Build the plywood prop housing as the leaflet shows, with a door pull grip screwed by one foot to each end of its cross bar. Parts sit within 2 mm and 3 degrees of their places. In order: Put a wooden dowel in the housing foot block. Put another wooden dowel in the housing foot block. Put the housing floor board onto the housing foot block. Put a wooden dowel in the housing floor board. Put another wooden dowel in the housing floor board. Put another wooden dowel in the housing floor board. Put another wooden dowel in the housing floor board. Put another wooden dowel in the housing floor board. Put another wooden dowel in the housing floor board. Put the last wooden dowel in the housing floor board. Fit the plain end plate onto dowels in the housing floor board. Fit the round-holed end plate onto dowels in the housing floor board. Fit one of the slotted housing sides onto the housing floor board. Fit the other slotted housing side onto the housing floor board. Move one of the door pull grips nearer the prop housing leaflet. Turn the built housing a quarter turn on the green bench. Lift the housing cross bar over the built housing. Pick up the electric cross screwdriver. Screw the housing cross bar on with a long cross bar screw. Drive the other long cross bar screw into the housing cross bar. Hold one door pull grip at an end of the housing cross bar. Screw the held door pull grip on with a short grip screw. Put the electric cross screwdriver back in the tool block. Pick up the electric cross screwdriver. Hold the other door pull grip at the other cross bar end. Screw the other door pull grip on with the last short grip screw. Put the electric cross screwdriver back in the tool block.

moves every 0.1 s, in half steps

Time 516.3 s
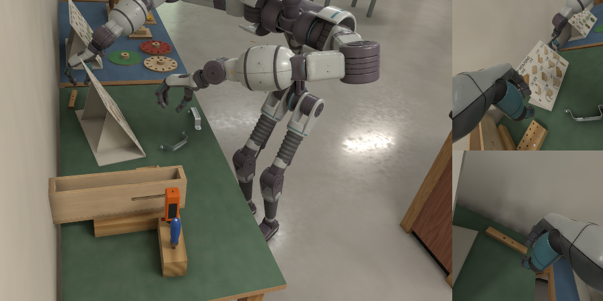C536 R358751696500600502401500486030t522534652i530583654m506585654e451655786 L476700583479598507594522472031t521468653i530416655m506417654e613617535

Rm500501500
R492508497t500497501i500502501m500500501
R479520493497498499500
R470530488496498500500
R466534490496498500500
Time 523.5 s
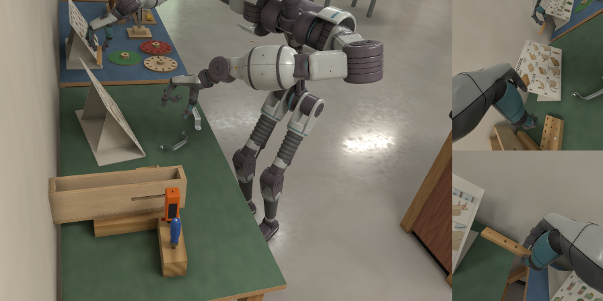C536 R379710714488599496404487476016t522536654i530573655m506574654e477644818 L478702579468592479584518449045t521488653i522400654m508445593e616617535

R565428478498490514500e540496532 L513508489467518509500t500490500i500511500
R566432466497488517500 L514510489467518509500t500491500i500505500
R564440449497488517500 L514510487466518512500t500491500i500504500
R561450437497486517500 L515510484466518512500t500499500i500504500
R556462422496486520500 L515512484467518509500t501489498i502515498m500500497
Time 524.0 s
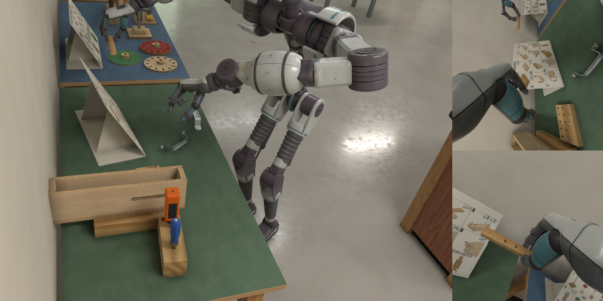C536 R395693704473596491410472467016t522536654i530573655m506574654e484643823 L481703575454579459573507432027t521475653i522410654m508446593e621622533

R551472413497486521500 L515512484467518509500t500499500i500501500m500501500e521514497
R548480406497484521500e462510472 L515514486467518509500t500498500i500501500m500500501e522518496
R547484404496484520500 L515512484465518510500t500502501i499493501m500500502e524522495
R547488404496486520500 L516516483467518509500e524530495
R547484404497486521500 L516512481466518512500e527526496
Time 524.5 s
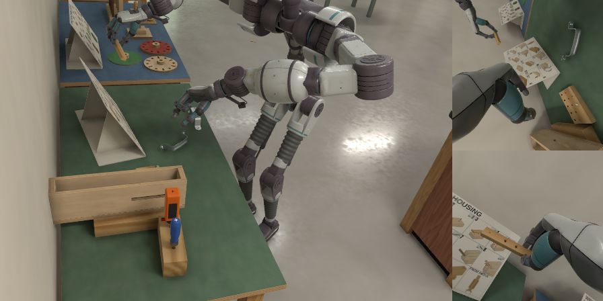C536 R407687681457589484422455457016t522536654i530573655m506574654e474645815 L484706571439559447560491421023t521473653i522412654m509446593e627627532

R546486402497484521500 L516512479466518512500e530526497
R546490402497484521500 L517514481468518511500
R549494403495484522500 L516514481467518509500
R550498405496484524500 L515514480465518510500
R552500404496484524500 L515512480466518512500
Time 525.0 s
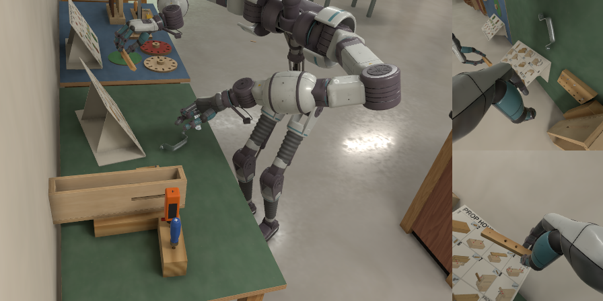C536 R419684655443578474439439449016t522536654i530573655m506574654e459648799 L488708566425536444548471417024t522473654i522412655m509446593e635634531

R551504402496484524500 L516514479468518511500
R553506402497484526500e442520412 L515514480467518509500
R553510403495482527500 L515512480465518510500
R554514405495482527500 L514512482466518512500
R555518407495482527500 L514512482468518511500
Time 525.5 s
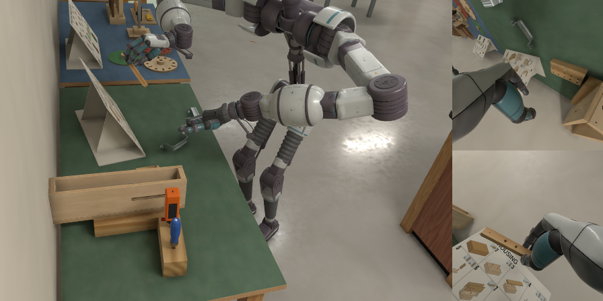C536 R431685632432564464460427445016t522536654i530573655m506574654e445654776 L491710561415514449540453421024t522473654i522412655m509446593e644642532

R556518404495482527500e463534400 L511512481467518509500
R556518404495482527500e468534402 L511512481465518510500
R554518405496480529500e476534403 L511510481466520512500
R555522407498480528500e483536404 L511510481468518511500
R554518405497482526500e485534405 L512508483468518511500
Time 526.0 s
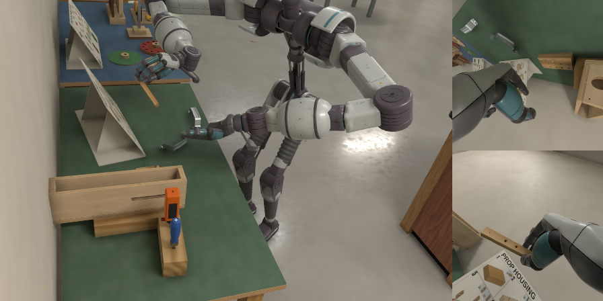C536 R447689605426543449491418443016t522536654i530573655m506574654e438664750 L493712557407490465532433434024t522473654i522412655m509446593e652652533

R554516405495482527500e490534405 L508506485469516510500
R552520406495480527500e495532407 L507510488475514508500
R552520406495480527500e499528410 L505506493483510506500
R551518407495482527500e503524410 L504500494491504504500
R552518409497482526500e505522413 L502500499
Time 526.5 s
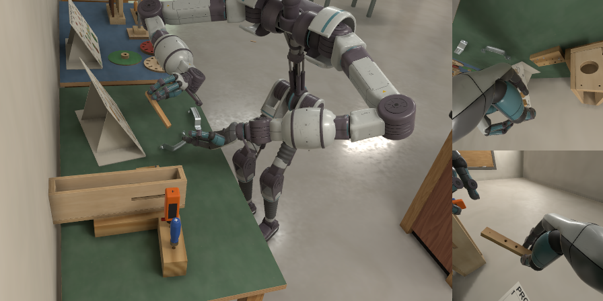C536 R459692582427525437517417447016t522536654i530573655m506574654e437671725 L495713555405479478531423444024t522473654i522412655m509446593e658660535

R545516423498484523500e507516426
R535514439497486517500e506510444
R522506458497490512500
R513504476499494507500
R507504488
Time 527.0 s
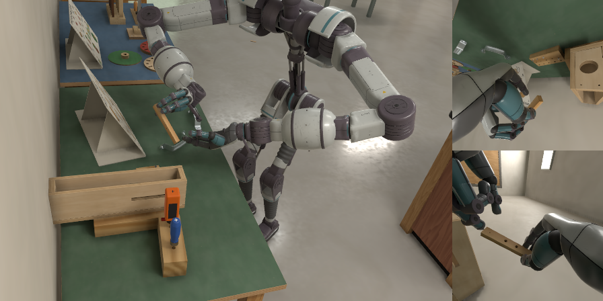C536 R469695565431511429537420452016t522536654i530573655m506574654e438674711 L495712555405478477531423445024t522473654i522412655m509446593e658660535

R502500495500498500500t502522494m500495499
R501500497500498500500
hold
hold
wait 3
L500498500
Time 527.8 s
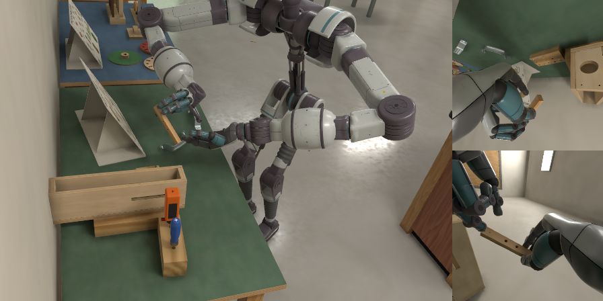C536 R470695564432510428538420453016t521537654i530573655m506574655e438675711 L495713555405478478531423444024t522473654i522412655m509446593e658660535

hold
hold
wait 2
B500502499
B499504498
B499506498
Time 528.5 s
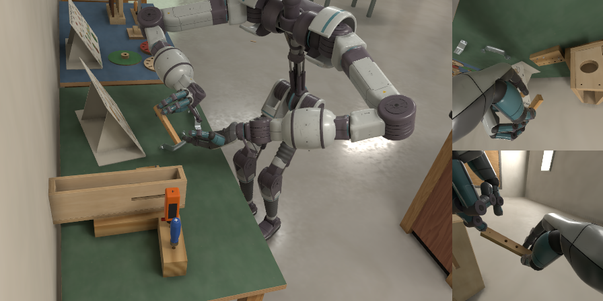C536 R470695564432511428538420453016t521537654i530573655m506574655e439675711 L495712555405478478531423444024t522473654i522412655m509446593e658660535

R502500499 B499508497
Rt504522493m500494497 B499511496
B498513495
B497515495
B497517494
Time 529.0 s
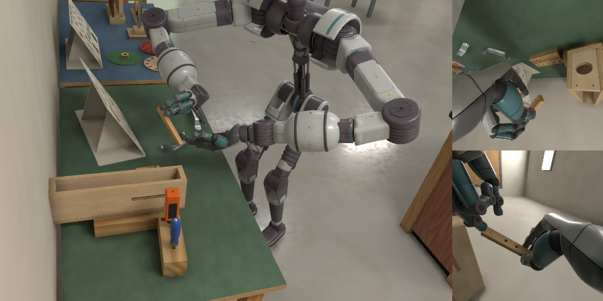C536 R473695562431511429537420452016t522537654i530573655m506574655e444675710 L498712552405478479530423444024t522473654i522412655m509446593e661660530

B497519493
B497521492
B497522492
B497524491
B496526491
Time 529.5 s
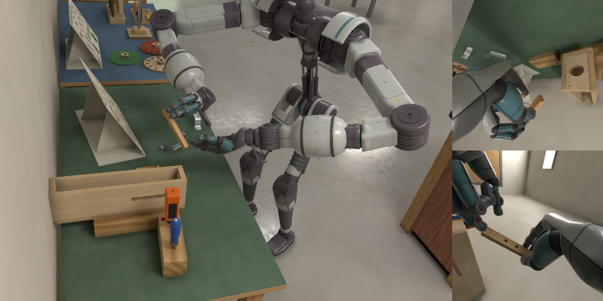C536 R478695559429511431535420451016t522537654i530573655m506574655e453675707 L503712548404478482528423443024t522473654i522412655m509446593e665660522

B496528490
B496530489
B496531488
B495533488
B495534488
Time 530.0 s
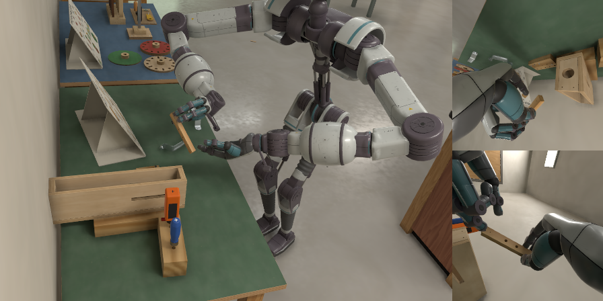C536 R486695554426511434533420450016t522537654i530573655m506574655e466675704 L510712543403478486526423442024t522473654i522412655m509446593e670660510

B495535487
B495536486
B494538486
B494539486
B495540486
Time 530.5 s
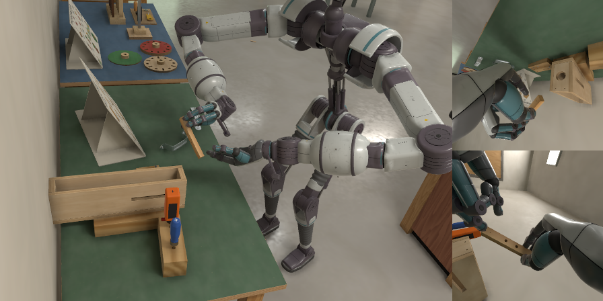C536 R494695548423511438531420448016t522537654i530573655m506574655e482675698 L518712536403478491523423441024t522473654i522412655m509446593e676660495

B495540485
B494541485
B494542485
B494542484
B494542484
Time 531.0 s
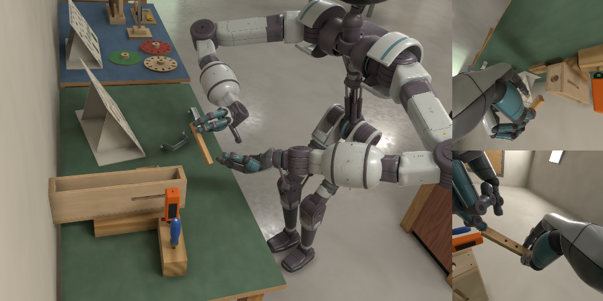C536 R503695541419510442528420447016t522537654i530573655m506574655e499675692 L526712527403478496520423440024t522473654i522412655m509446593e682660478

B494543484
Rt502522494 B494543485
B494543484
B494543484
B494543484
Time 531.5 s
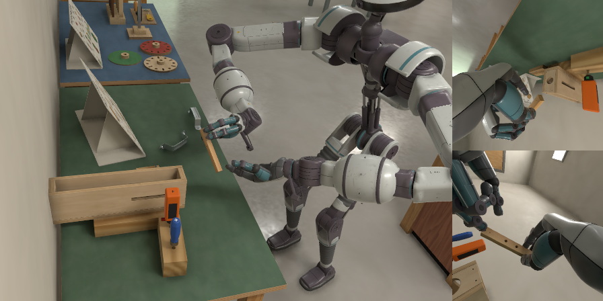C536 R512695533416511447525420445016t521537654i530573655m506574655e516675684 L534712518402478502516423439024t522473654i522412655m509446593e687660460

B494542485
B494542485
B494541485
B494541485
B495540485
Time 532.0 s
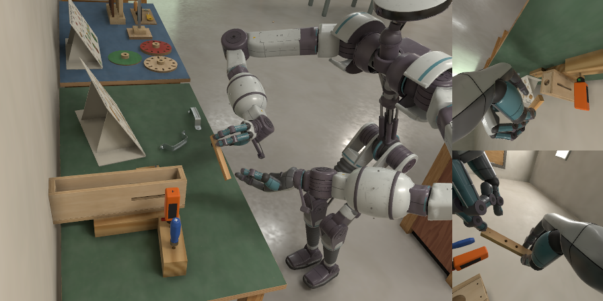C536 R520695525413511451522420444016t521537654i530573655m506574655e533675675 L542712508403478507513423438024t522473654i522412655m509446593e691660442

B495539485
B495538486
B494537486
B495536487
B495535487
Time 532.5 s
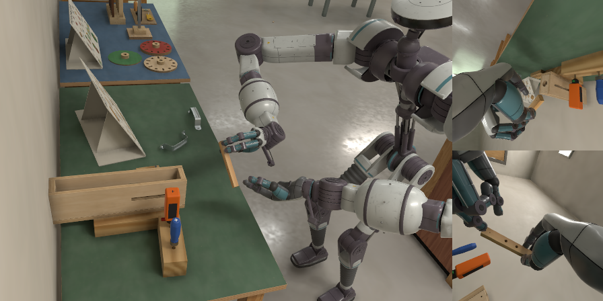C536 R527695517411510456519420443016t521537654i530573655m506574655e548675667 L548712500403478512510423437024t522473654i522412655m509446593e693660426

B495534488
B495532488
B496531489
B496529489
B496527490
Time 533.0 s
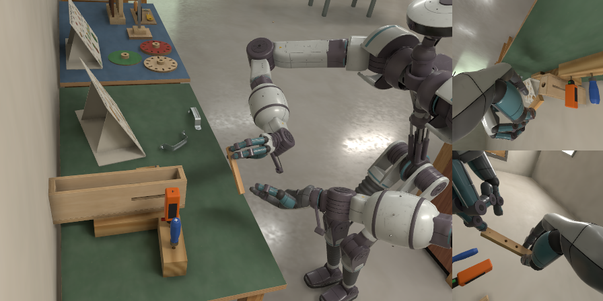C536 R533695510409511460517420442016t521537654i530573655m506574655e559675658 L552712492404478516507423437024t522473654i522412655m509446593e695660412

B496525491
B497524492
B497522492
B497520492
B497518493
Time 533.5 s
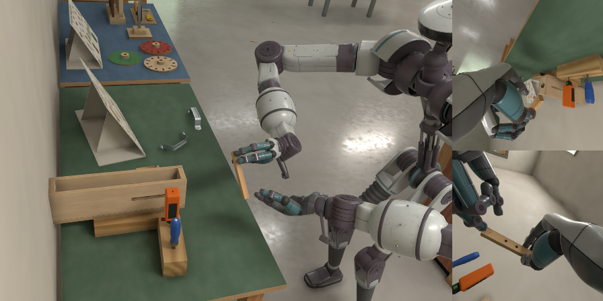C536 R536695505408511462515420441016t521537654i530573655m506574655e568675652 L555712486404478519505423437024t522473654i522412655m509446593e696660402

B497516494
B498514495
B498512496
B499510496
B499508497
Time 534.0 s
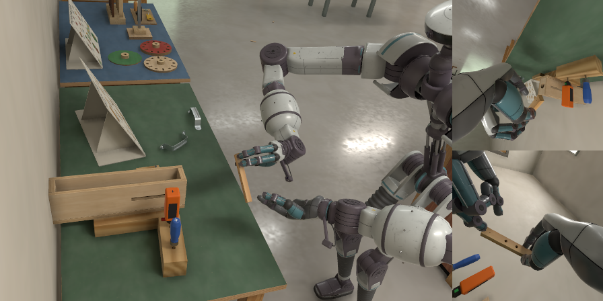C536 R539695502407511464514420441016t521537654i530573655m506574655e573675649 L557712483405478520504423436024t522473654i522412655m509446593e696660396

B499505498
B499503499
hold
hold
hold
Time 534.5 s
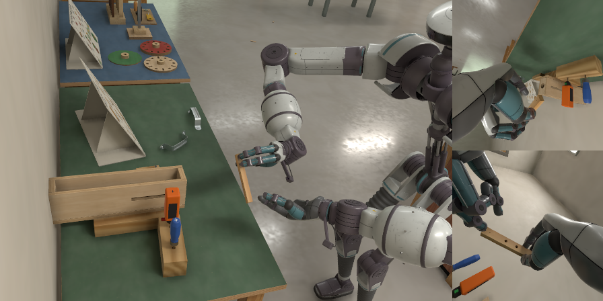C536 R539695502407510464514420441016t521537654i530573655m506574655e574675648 L558712483405478521504423437024t522473654i522412655m509446593e696660395

L486498509499500498500
L475494517t500497500i500501500
L467490520501500497500t500495499i500502500
L468494516t500490498i501508499m500500497
L467492509t500499500i500501500m499500500
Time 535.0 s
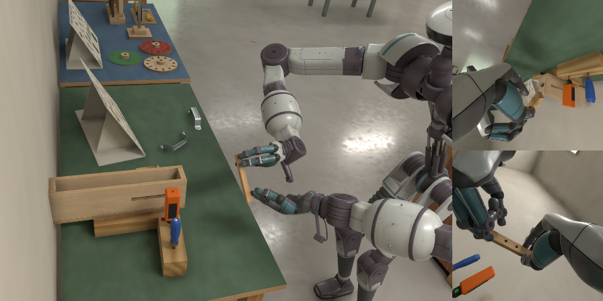C536 R539695502407511464514420441016t521537654i530573655m506574655e574675648 L551711487404479521503423436015t522466652i523416654m509446592e688657396

L472494507499500498500t500496499i500504499m500500499
L480496505t500504501i500497501m500500502
L484496503
L490500503i500498501m500500501
hold
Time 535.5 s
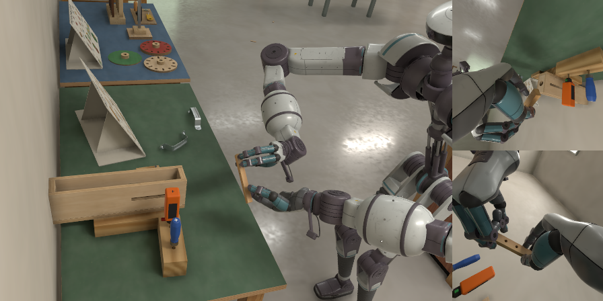C536 R539695502407511464514420441016t521537654i530573655m506574655e574675648 L546710488404480521502423437019t522469653i523414655m508446593e683655398

Lt500501500
hold
hold
L497498499
L496498497
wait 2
L500500500t500498500i500503500
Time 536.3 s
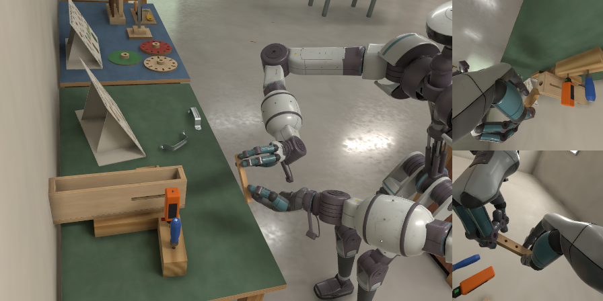C536 R539695502407511464514420441016t521537654i530573655m506574655e574675648 L546710487404480521502423437020t522470653i523414655m508446593e683655398

Lt500495500i500506500
Li500506500
Lt500496500i501506500
Lt500496500i501507500
Li500502500
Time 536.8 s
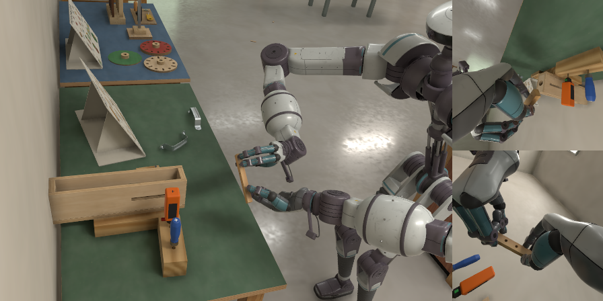C536 R539695502407510464514420441016t522537654i530574655m506574655e574675648 L546710487404480521502423437009t522464653i524422656m508446593e683655398

Lt500496500
Lt500496500
Lt500496500
Lt499500500i501504499
Lt500493498i502512497m500500498
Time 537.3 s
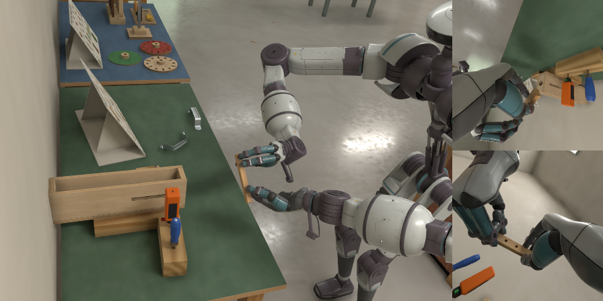C536 R539695502407510464514420441016t522537654i530574655m506574655e574675648 L546710487404480521502423437007t522460653i523421655m508446593e683655398

Lt501486495i503519494m500501496
Lt502479493i503522493
Lm500500496
Lm500500496
Lm500500496
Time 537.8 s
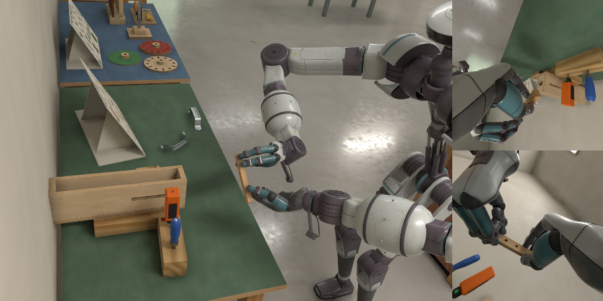C536 R539695502407510464514420441016t522537654i530574655m506574655e574675648 L546710487404480521502423437004t521460653i524424655m509446588e683655398

Lm500500496
hold
Lm500500496
Rt502517495i499489496m501495498
Rt500506499i500496499m500498500 Lm500500496
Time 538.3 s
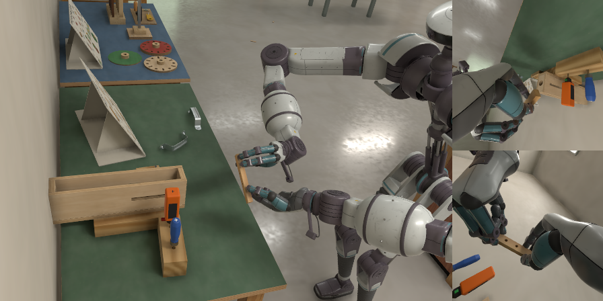C536 R539695502407510464514420441016t522537654i530574655m506574655e574675648 L546710487404480521502423437004t521460653i524424655m509446582e683655398

Rt500499500i500501500m500501500
hold
Rt500499500i500501500m500501500 Lm500498499
Rm500501500
Rt500498500i500503500m500503500
Rt500495499i500508499m500507499
Rt500492499i500512499m500510500
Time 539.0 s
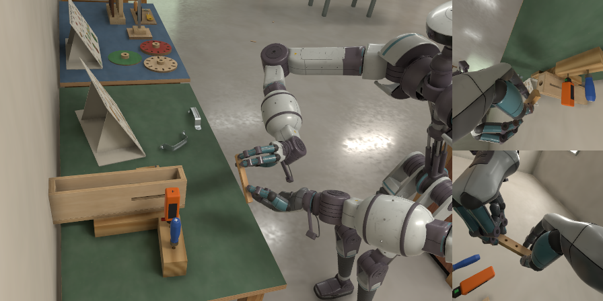C536 R539695502407511464514420441025t522533654i530578655m506578655e574675648 L546710487404480521502423437005t521460653i524424655m509444579e683655398

Rm500509500
Rt500497500i500505500
Rt500501500
R503500501
R514498506 Lt503480493
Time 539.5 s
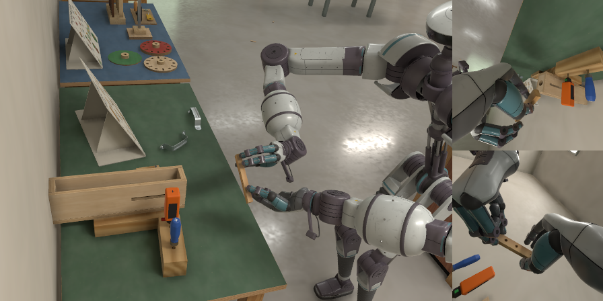C536 R539695502407511464514420441038t522529653i530588655m506587655e574675648 L546710487404480521502423437005t521460653i524424655m509444579e683655398

R528494513t500499500i500501500m500501500
R532486525t500495500i500504500m500505500
R529480533t500494500i500506500m500506500e508486531
R518478533
R510482526
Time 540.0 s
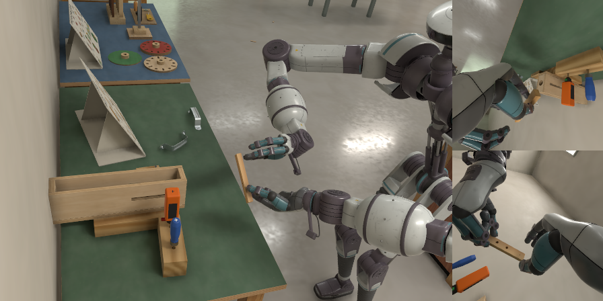C536 R546691509407511464514420441049t522523653i530593655m506593655e576673655 L546710487404480521502423437005t521460653i524424655m509444579e683655398

R504492513t500499500
hold
hold
hold
R493490503498500492500t500499500i500501500m500501500 L504508476491502500500
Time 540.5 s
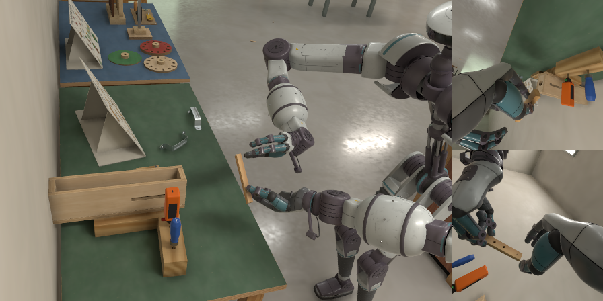C536 R546691510407511464513420441050t522523653i530594655m506593655e577672656 L546710487404480521502422437005t521460653i524424655m509444579e683655398

R484480508496502482500t500495500i500504500m500505500 L510516451484504499500
R475470512494504474500t500492500i500508500m500508500 L517520421477506498500
R468468513493504468500e500466518 L525526404471506496500
R463466516493504463500e501460520 L528524391470506497500t504480494
R460470515493504461500e500460518 L530526392471504496500
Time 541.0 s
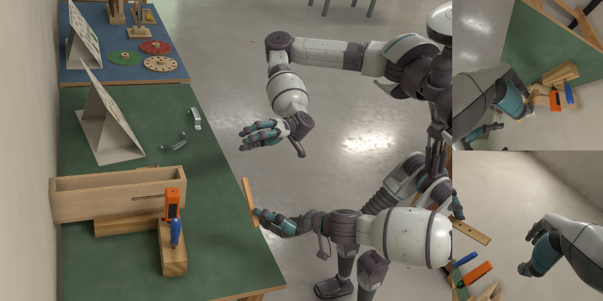C536 R538684513412534466490417445065t521515653i530601655m506601655e577666660 L552716465405488530498410456005t522460653i524424655m509444579e692646395

R455480513494504461500e501464515 L530530392472502493500
R452484512494506461500e500464509 L529530393471502494500
R449490509495506462500e499466507 L522530394469502495500
R447500505497506461500e496468502 L519534396466502494500
R444502503497506461500e495464498 L510528411468502493500
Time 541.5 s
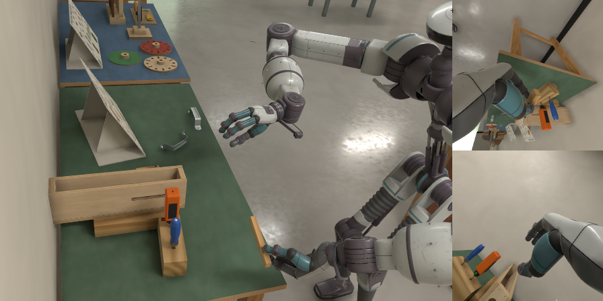C536 R526683516427560468459424450066t521515653i530601655m506601655e577657663 L559725438406501534493402482005t522460653i524424655m509444579e701637393

R442504499499508461500 L503518428473500495500
R441506493502508462500 L500510453482498495500
R440508487502508462500 L498506472489498496500
R439504480502508462500e482460458 L496502487493500499500
R442502472504510462500e478454446
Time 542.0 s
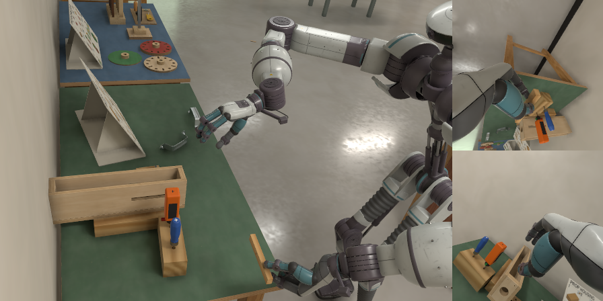C536 R511686513450582473432443453066t522515653i530601655m506601655e573648656 L559728429406507534491401495005t522460653i524424655m509444579e698630395

R442500463507512463500e475454434
R446500453507512463500e474460419 L501500497499498498500
R446500444508514465500e474462404
R446496435509516467500e477466391
R448514425511518468500e478478371
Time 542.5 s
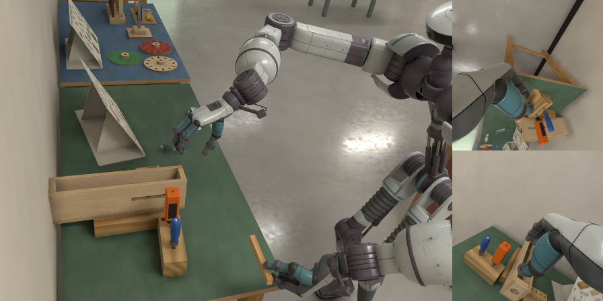C536 R498687499477596484413472460066t521515653i530601655m506601655e567638634 L559728428406508533490401495005t522460653i524424655m509444579e697628395

R449522418512520470500e484488357
R455540415513522472500e492502349
R458556422513524476500e501516349
R470562441514524482500e507524370
R480552463510520489500e510520404
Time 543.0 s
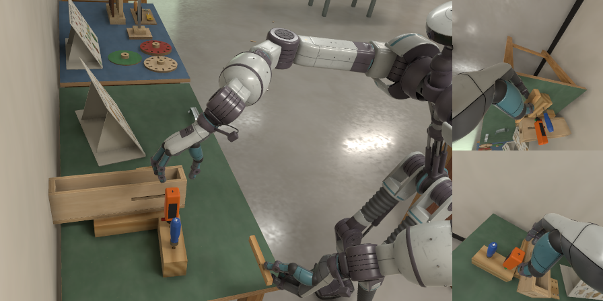C536 R489699481498600497403497476066t522515653i530601655m506601655e565639597 L558728428406508533490401495005t522460653i524424655m509444579e697628395

R490540483506514495500
R494524496504510498500
R498512501
R498508501503502501500
R499504498
